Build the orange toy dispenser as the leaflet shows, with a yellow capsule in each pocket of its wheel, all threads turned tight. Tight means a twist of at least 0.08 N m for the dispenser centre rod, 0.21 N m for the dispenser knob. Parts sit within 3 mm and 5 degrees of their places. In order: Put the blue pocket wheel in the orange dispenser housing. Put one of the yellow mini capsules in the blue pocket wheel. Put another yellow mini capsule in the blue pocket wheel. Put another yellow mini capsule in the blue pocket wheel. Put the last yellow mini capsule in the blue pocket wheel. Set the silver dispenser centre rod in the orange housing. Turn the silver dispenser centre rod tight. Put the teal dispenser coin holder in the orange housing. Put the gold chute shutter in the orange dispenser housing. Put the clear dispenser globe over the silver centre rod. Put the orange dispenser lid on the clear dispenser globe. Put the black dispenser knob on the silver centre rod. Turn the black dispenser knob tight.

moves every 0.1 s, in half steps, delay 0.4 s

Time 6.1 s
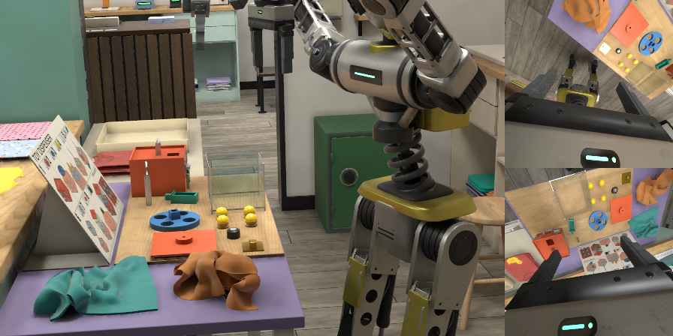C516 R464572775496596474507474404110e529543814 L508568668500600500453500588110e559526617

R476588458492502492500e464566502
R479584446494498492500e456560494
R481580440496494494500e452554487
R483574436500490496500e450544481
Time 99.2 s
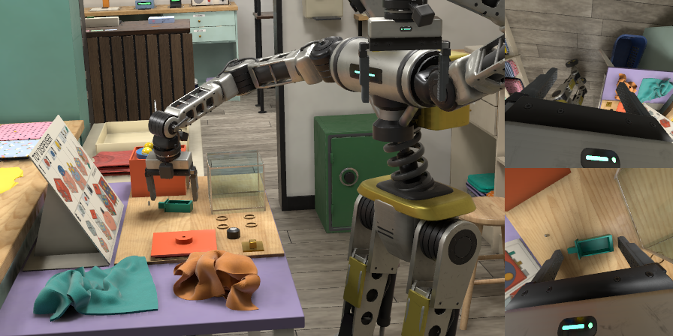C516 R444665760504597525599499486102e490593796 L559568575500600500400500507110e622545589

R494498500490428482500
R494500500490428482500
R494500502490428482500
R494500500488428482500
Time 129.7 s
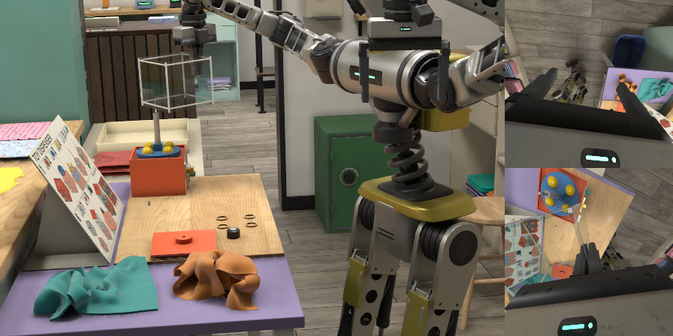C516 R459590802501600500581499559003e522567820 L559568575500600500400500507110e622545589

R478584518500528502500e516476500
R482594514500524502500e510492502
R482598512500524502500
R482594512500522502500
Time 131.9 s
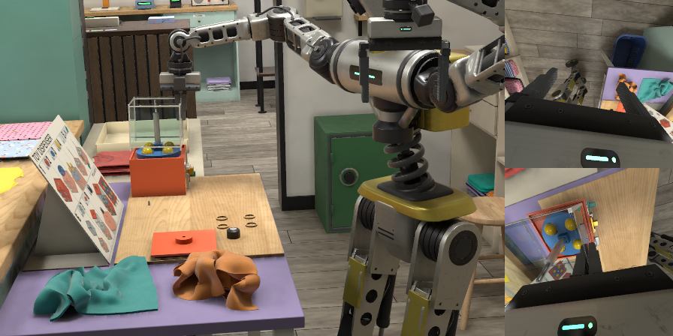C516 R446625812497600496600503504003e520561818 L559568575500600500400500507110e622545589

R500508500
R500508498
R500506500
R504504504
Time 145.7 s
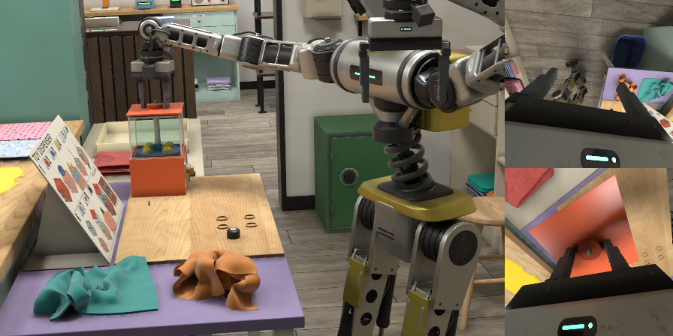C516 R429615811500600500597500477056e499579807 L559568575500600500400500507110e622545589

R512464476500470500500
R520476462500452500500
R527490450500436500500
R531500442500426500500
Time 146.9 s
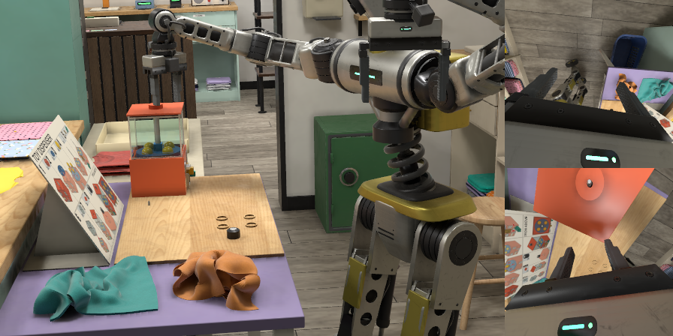C516 R440608788500600500571500571056e504577812 L559568575500600500400500507110e622545589

R531538440500424498500
R531540440500424498500
R531542440498424500500
R531542440498424500500
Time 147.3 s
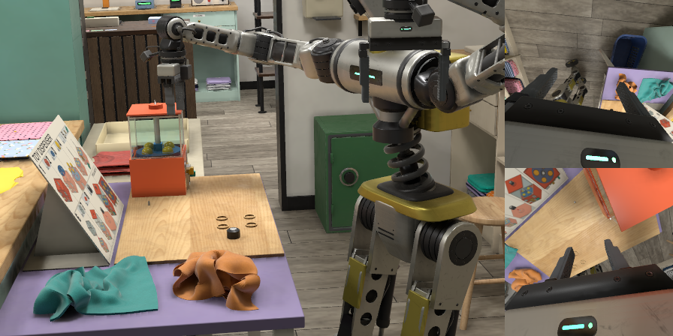C516 R447613775499600500520500598056e506577813 L559568575500600500400500507110e622545589

R533542440500424500500
R533542442500424500500
R531540442500424500500
R531540440498424500500e476514482
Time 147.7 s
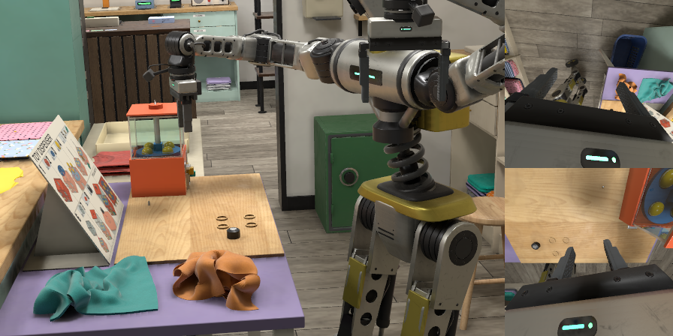C516 R454622762500600500463500593053e505578812 L559568575500600500400500507110e622545589

R531542440498424500500e474512478
R529540440500424500500
R531540442500424500500
R533542442500424500500
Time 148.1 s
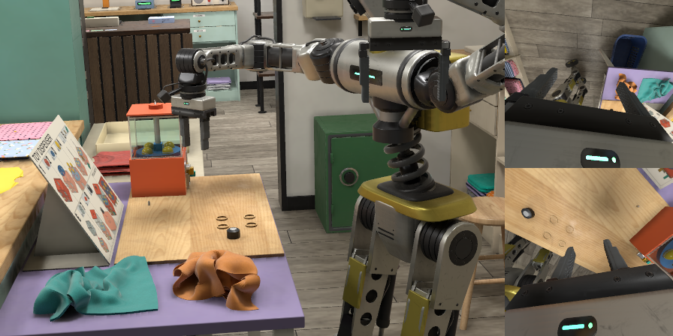C516 R461631749500600500418500557053e502581809 L559568575500600500400500507110e622545589

R531542442500424500500
R531540440500424500500
R531542440500424500500
R531542440500424500500
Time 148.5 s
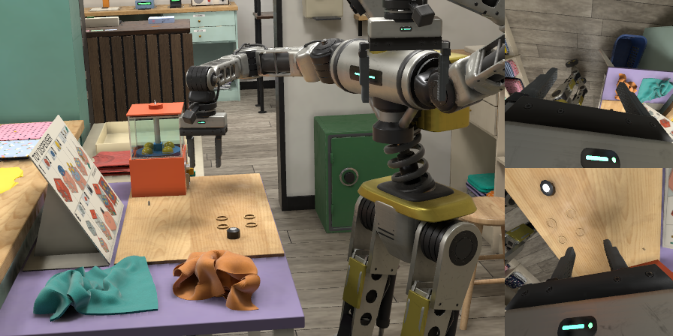C516 R468640736500600500400500502053e496585804 L559568575500600500400500507110e622545589

R533540440500424498500
R531540442500424498500
R531540442498424500500e479524448
R527536450498434500500e483518454
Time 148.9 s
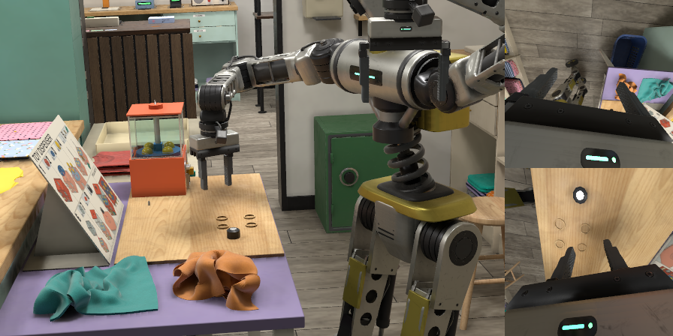C516 R474649723500600500415500447053e489592795 L559568575500600500400500507110e622545589

R518526462500450500500
R512516476500470500500
hold
hold
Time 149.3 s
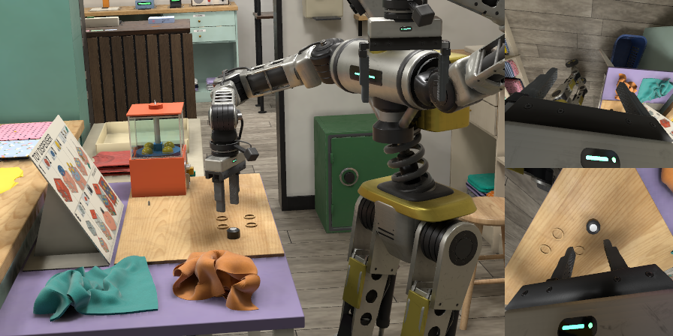C516 R480657712501600501452501412053e484598784 L559568575500600500400500507110e622545589

R500500502500500500500
hold
hold
R500500500
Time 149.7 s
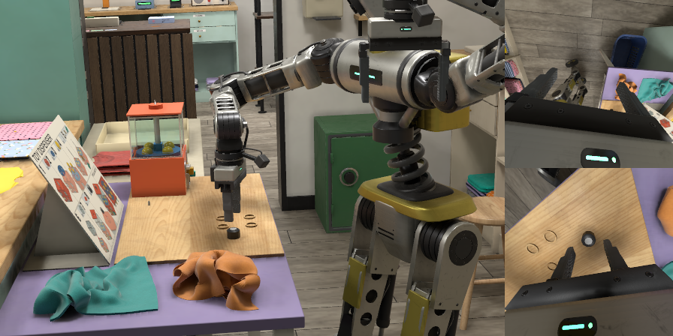C516 R483661706500600500476500403053e482601778 L559568575500600500400500507110e622545589

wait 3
R500514500
R500528500
R500540500
R500544500
R502540500
R500530500
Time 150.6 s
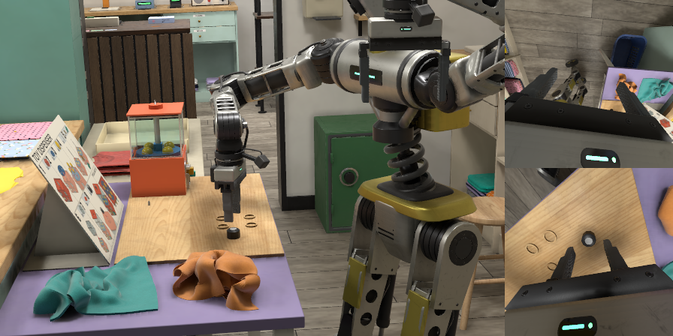C516 R483662706500600501476501403053e482601778 L559568575500600500400500507110e622545589

R500516500
hold
hold
R500500500500500500460
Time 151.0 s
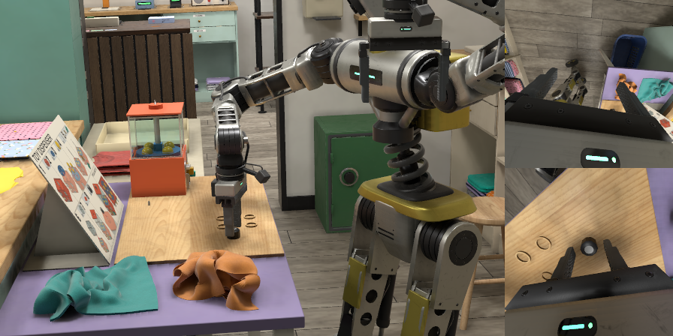C516 R483671706500600501476501403053e483605777 L559568575500600500400500507110e622545589

R500500500500500500460
R500500500500500500460
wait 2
R500500500500500500469
hold
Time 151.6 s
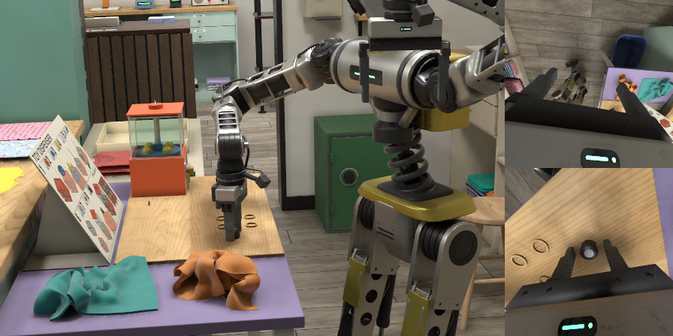C516 R483673706500600500476501403053e483605777 L559568575500600500400500507110e622545589

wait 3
R496480506
R492458516500502500500
R480442538500506500500
R467436562500510500500
R459436576500510500500
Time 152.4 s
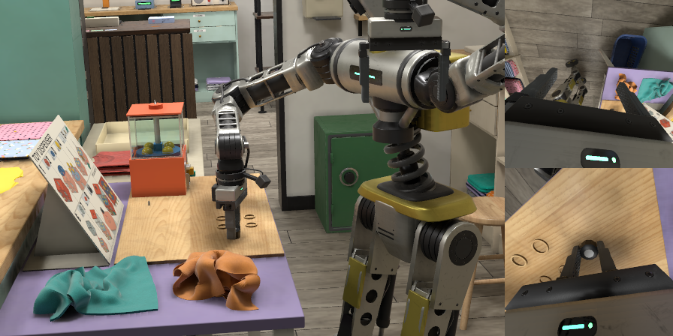C516 R483673706500600500476501403031e483605777 L559568575500600500400500507110e622545589

R459438580500510500500
R459440580500512500500
R459440580500512500500
R457438580500510500500
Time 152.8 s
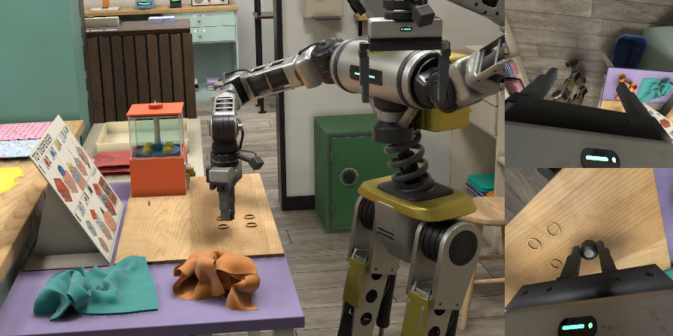C516 R479662714500600500472500404031e485598786 L559568574500600500400500507110e622545589

R457440580502510500500
R457440580502512500500
R457440580500512500500
R457438580500512500500
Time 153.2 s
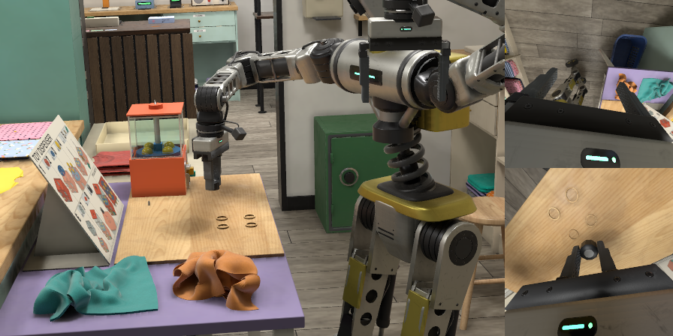C516 R470648732500600499464499407031e493588801 L559568575500600500400500507110e622545589

R459440582502512500500
R459440580502510500500
R457440580500510500500
R457438580500512500500
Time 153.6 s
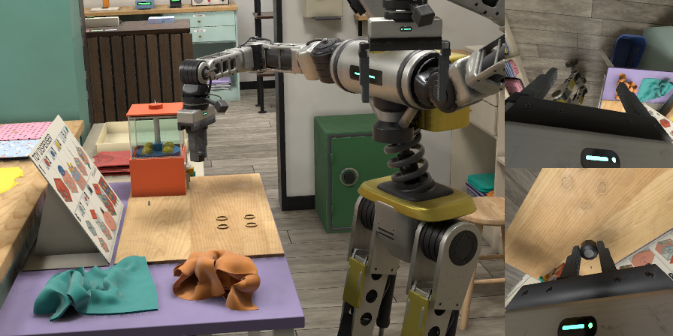C516 R461634749500600499456499410031e502580809 L559568575500600500400500507110e622545589

R457440582502512500500
R457446584502512500500
R455454586502512500500
R451462589502512500500
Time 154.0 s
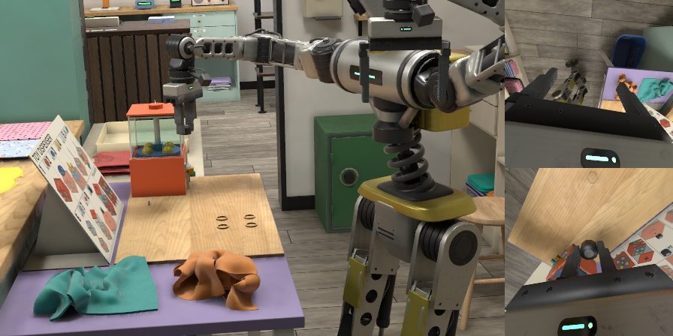C516 R453623765500600500450500413031e507577813 L559568575500600500400500507110e622545589

R449468591502512502500
R449478591502512502500
R453488587502512500500
R465508566502510500500
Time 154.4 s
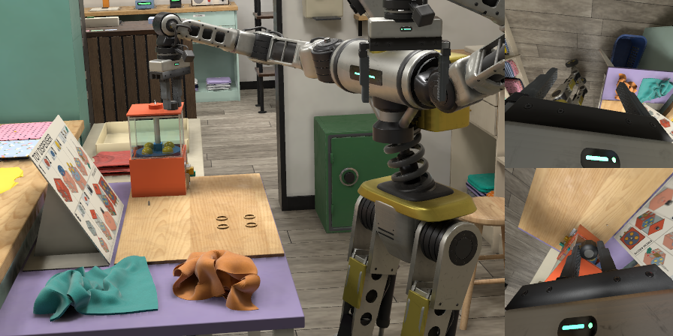C516 R442609786500600499441500419031e505576812 L559568575500600500400500507110e622545589

R478524540502506502500
R488518520
hold
R498500500502500500500
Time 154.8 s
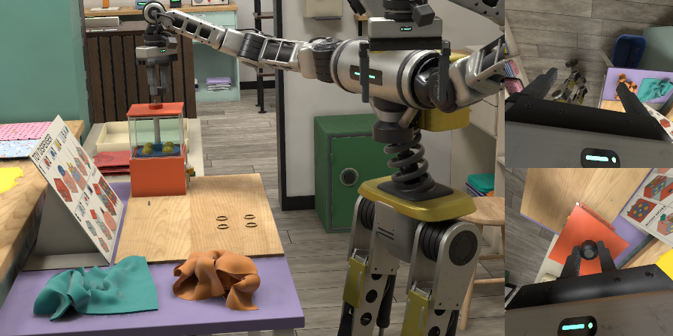C516 R432604805501600499434499425031e498577807 L559568575500600500400500507110e622545589

hold
hold
R500502500
R500504498
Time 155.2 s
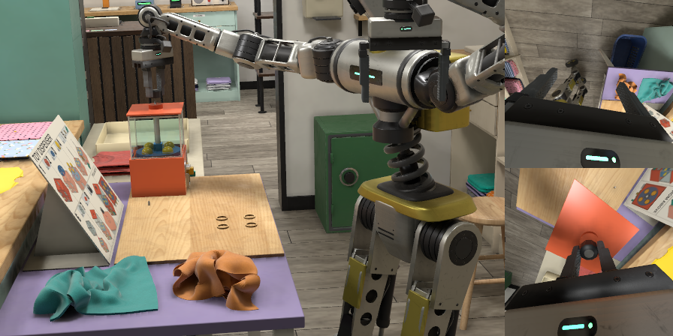C516 R429607811500600499432499427031e497577805 L559568575500600500400500507110e622545589

R502508498500502500500
R502508498
R500508500
R500510500
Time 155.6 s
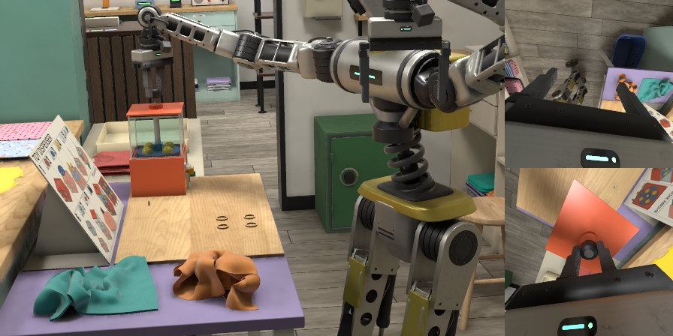C516 R429607811500600500432500427031e496577805 L559568575500600500400500507110e622545589

R500510500
R500514500
R498502502500500500500
R500502502500500498500
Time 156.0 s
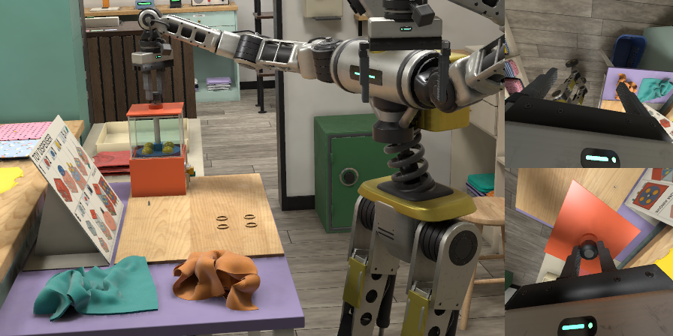C516 R429609811500600500432500427031e497578806 L559568575500600500400500507110e622545589

R500502500
hold
hold
hold
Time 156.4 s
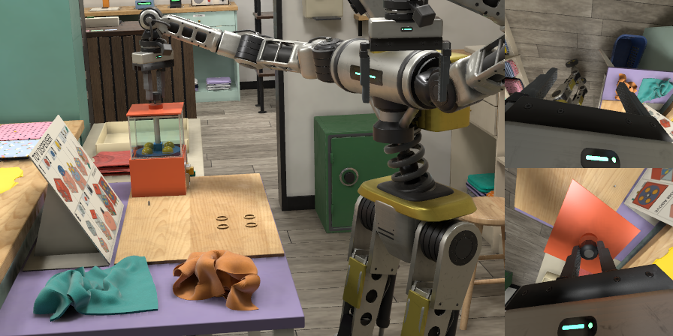C516 R429609811499600500431499427031e498578806 L559568574500600500400500507110e622545589

hold
R502502500
R502504500
R502506500
R502508500
R502506500
R502506498
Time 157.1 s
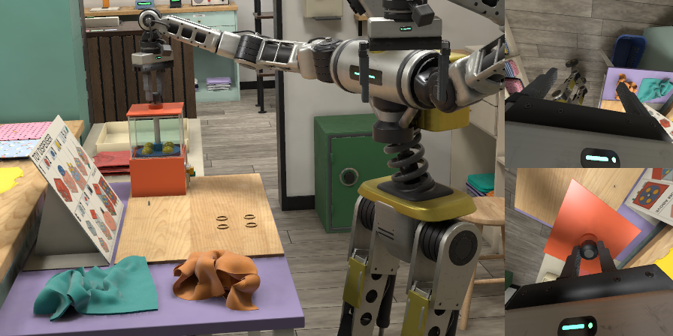C516 R429609811499600500431500427031e498578806 L559568575500600500400500507110e622545589

R502506498
R502506498
hold
hold
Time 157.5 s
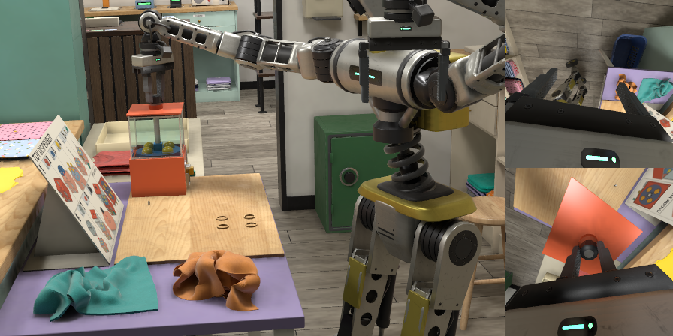C516 R429611811499600500431500427031e498578807 L559568575500600500400500507110e622545589

R500506500
hold
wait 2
R498506502
R500506500
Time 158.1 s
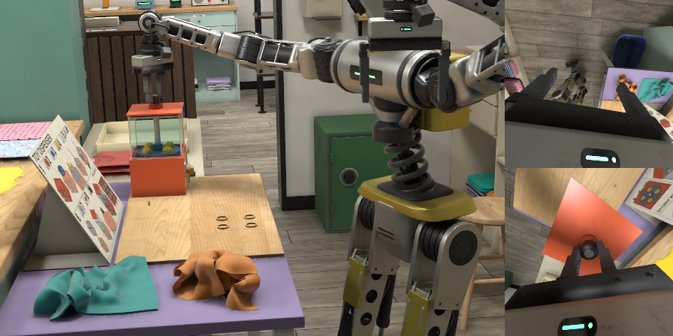C516 R429611811499600500431500427031e498578806 L559568574500600500400500507110e622545589

hold
R502508500
hold
R500508498
R500506498
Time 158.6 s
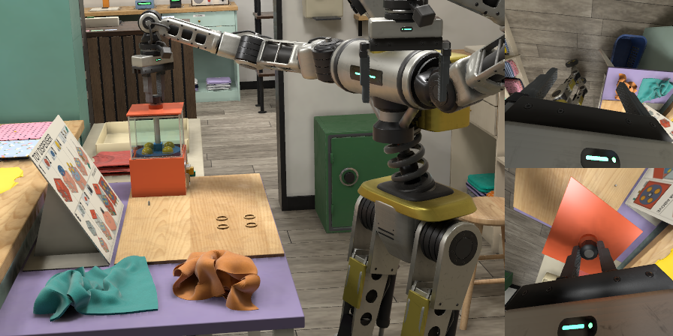C516 R429611811499600500431500427031e498578806 L559568574500600500400500507110e622545589

hold
R498506498
hold
R498508500
R498508502
hold
R500506502
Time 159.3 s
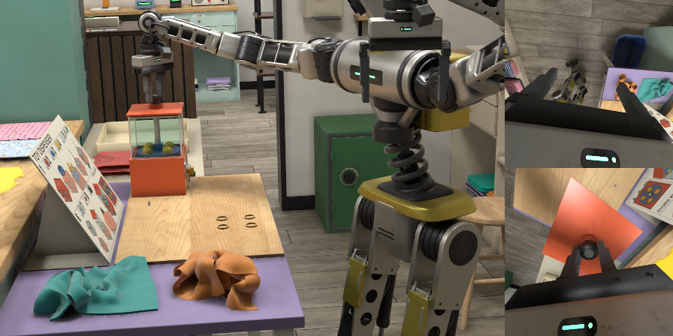C516 R429611811500600500431500427031e498578806 L559568575500600500400500507110e622545589

hold
R502508504
R502508502
R504508500
hold
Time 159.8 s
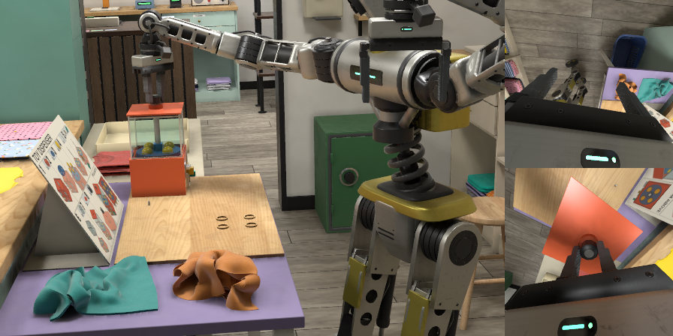C516 R429611811499600500431500427031e498578806 L559568574500600500400500507110e622545589

R506508502
R506506498
hold
R504506496
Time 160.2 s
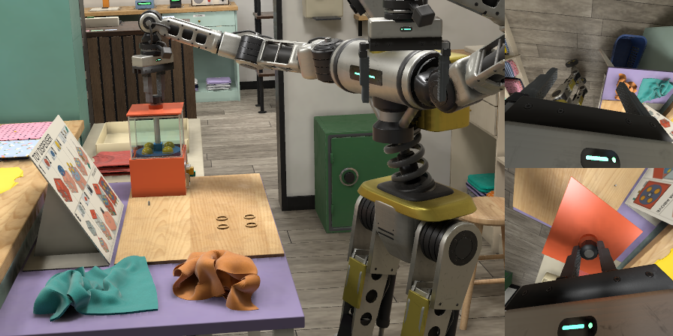C516 R429611811499600500431500427031e498578807 L559568574500600500400500507110e622545589

R502506498
R500506498
R498506500
R496506500
R494508502
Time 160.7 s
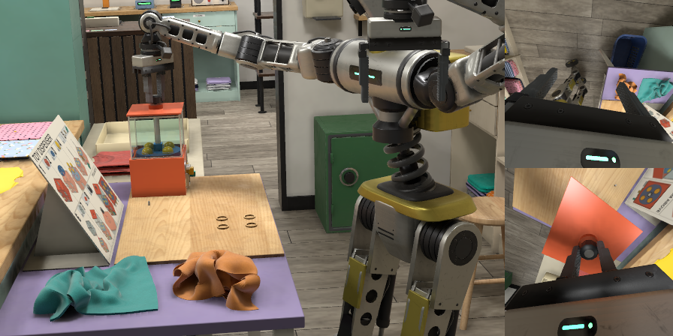C516 R429611811499600500431500427031e498578807 L559568575500600500400500507110e622545589

hold
hold
hold
hold
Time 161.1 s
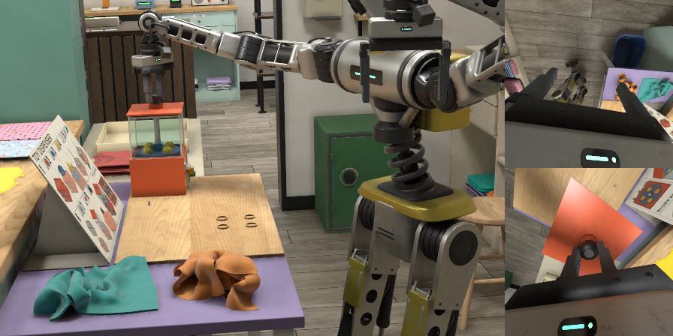C516 R429611811499600500431500427031e497578806 L559568574500600500400500507110e622545589

R492508500500498500500
R490508502
R488508502
R496504502500500500500
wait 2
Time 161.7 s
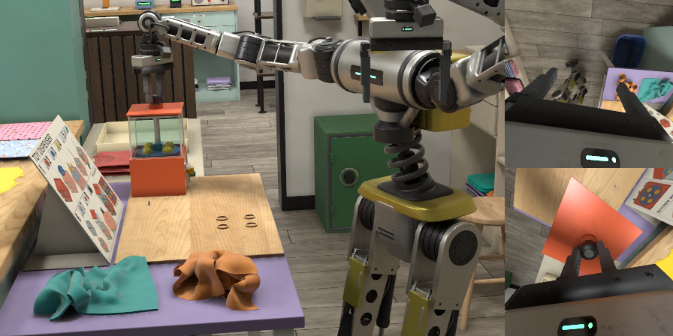C516 R429611811500600500432500427031e497578806 L560568574500600500400500507110e622545589

hold
hold
R496504500500508500500
R496504502500550500500
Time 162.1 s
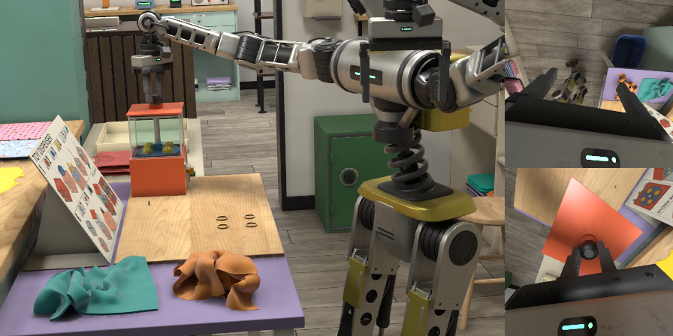C516 R429611811500600500432500427031e497578806 L559568574500600500400500507110e622545589

R496504502502592500500
R496504502502614500500
R496504502502618500500
R496504502502618500500
R498504502502618500500
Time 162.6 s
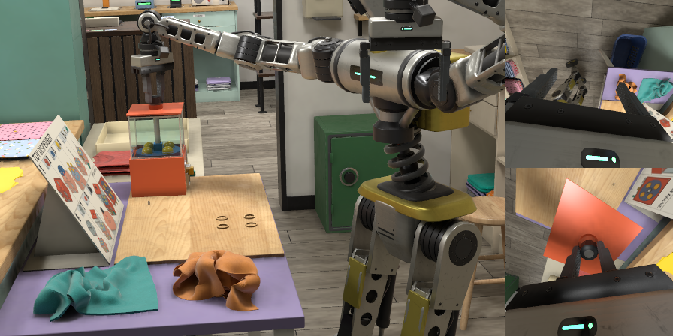C516 R429611811500600499422500438031e497578806 L559568574500600500400500507110e622545589

R498504502500618500500
R498504502500618500500
R498504502502618500500
R498504502500618500500
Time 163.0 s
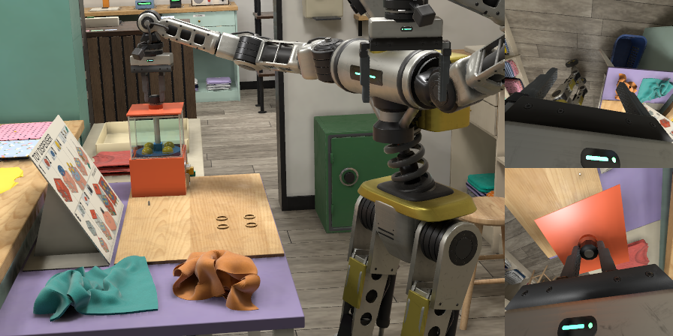C516 R429611811500600500402500519031e497578805 L559568574500600500400500507110e622545589

R498504502500618500500
R498504500500618500500
R498504500500618500500
R498504500500618500500
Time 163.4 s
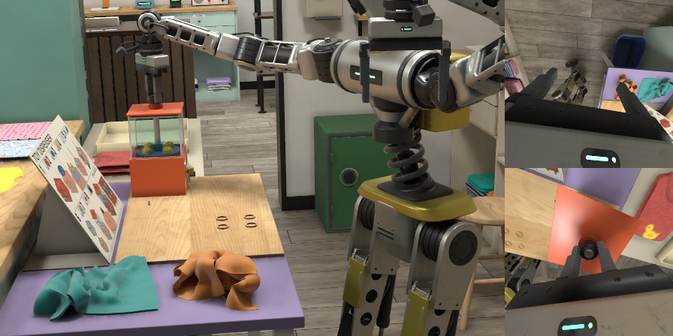C516 R429611811500600500452500588031e497579805 L559568574500600500400500507110e622545589

R498504500500618500500
R498504500500616500500
R498504500500616500500
R498504500500618500500
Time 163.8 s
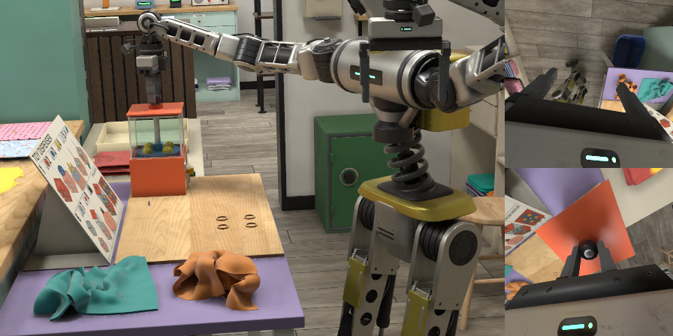C516 R429611811500600500537500593031e496579805 L559568575500600500400500507110e622545589

R498504500500618500500
R498504500500618500500
R496504498500618500500
R496504498500618502500
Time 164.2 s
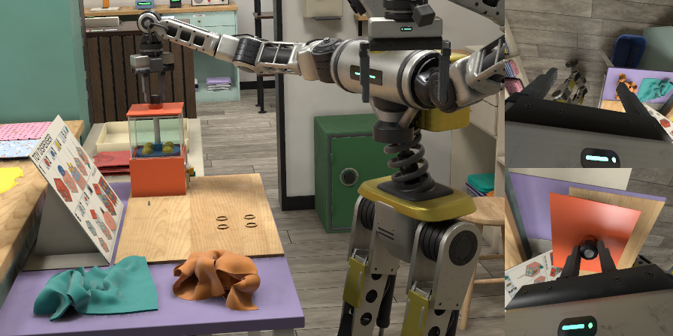C516 R429611811500600500595500532031e496580805 L559568575500600500400500507110e622545589

R496504500500618502500
R496504500500610500500
R496504500500570500500
hold
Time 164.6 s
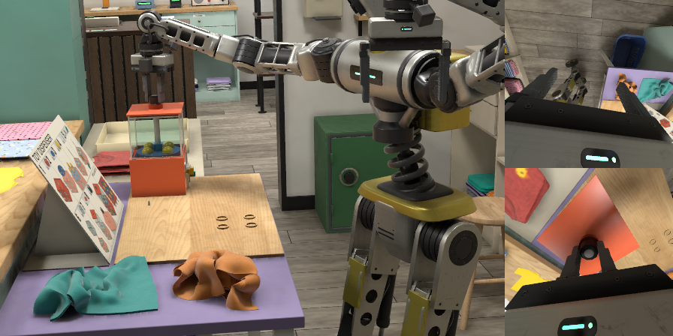C516 R429611811500600500590500457031e496580805 L559568574500600500400500507110e622545589

hold
hold
R498502500500500500500
hold
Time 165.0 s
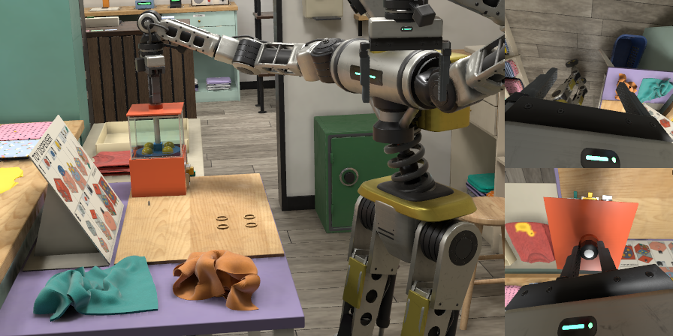C516 R429611811500600500528500404031e496581805 L559568574500600500400500507110e622545589

hold
hold
R500500500
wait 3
R500500500500500500515
hold
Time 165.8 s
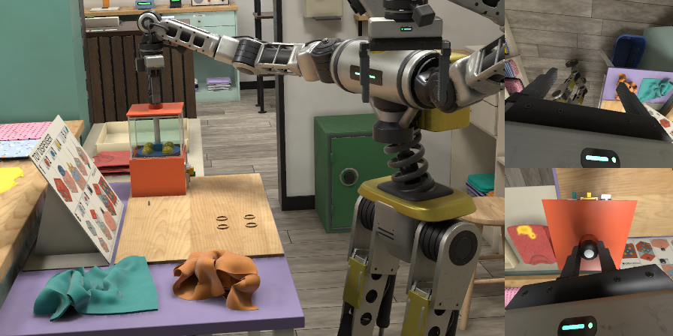C516 R429611811500600500527500404031e496581805 L559568575500600500400500507110e622545589

hold
hold
R498500500500490500500
R496502500500450502500
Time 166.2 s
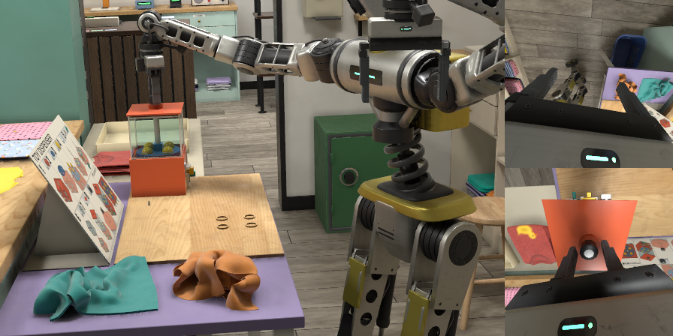C516 R429611811500600500527500404046e496581805 L559568575500600500400500507110e622545589

R496504500500412502500
R498502502502394500500
R500500500502390500500
R500500500500390500500
R500500500500390500500
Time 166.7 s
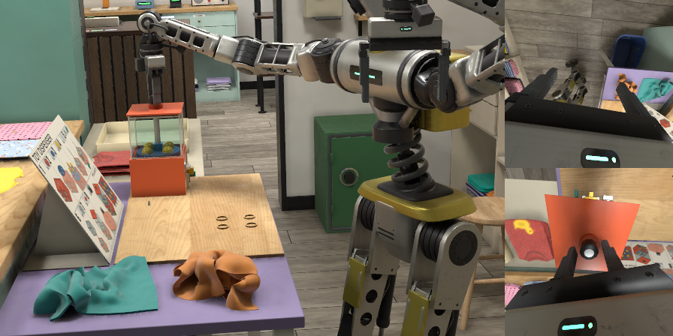C516 R429611811500600500542500409046e496581805 L559568575500600500400500507110e622545589

R500500500500390500500
R500500500500390500500
R500500500500390500500
R500500500500390500500
